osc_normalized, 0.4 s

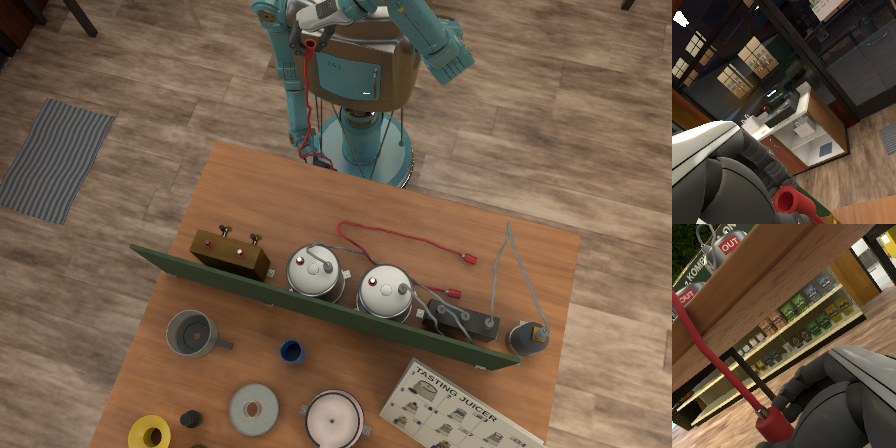R 328 -7 644, 17 98 -12, 99 -17 2, 31, tips 15 24 125, 21 70 125, 4 70 126. L 387 -2 1480, 12 -23 -97, -45 85 -26, 17, tips 14 -28 125, 21 -60 125, 4 -59 125. Base. Camera 1039 300 2409, -30 -14 -94, -29 96 -5

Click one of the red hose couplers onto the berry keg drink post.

[0.000, 0.000, 0.000, 0.000, 0.000, 0.000, 0.87, 0.000, 0.032, 0.000, 0.000, -0.032, 0.000, 0.000, -0.037, 0.000, 0.000, 0.000, 0.000, 0.000, 0.000, 0.000, 0.96, 0.000, 0.000, 0.000, 0.000, 0.000, 0.000, 0.000, 0.000, 0.000, 0.000, 0.000, 0.000]
